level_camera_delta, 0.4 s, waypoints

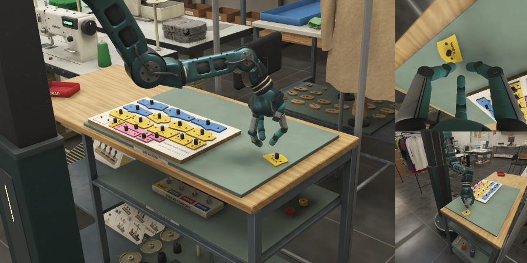R 155 654 1336, -3 100 9, -94 -6 33, 24, tips 0 -21 153, 17 10 152, -17 10 153. Base. Camera 725, -2 42 91, 100 5 0

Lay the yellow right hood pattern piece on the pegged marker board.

R531504484501501498499i500500501m500500500 B500500500
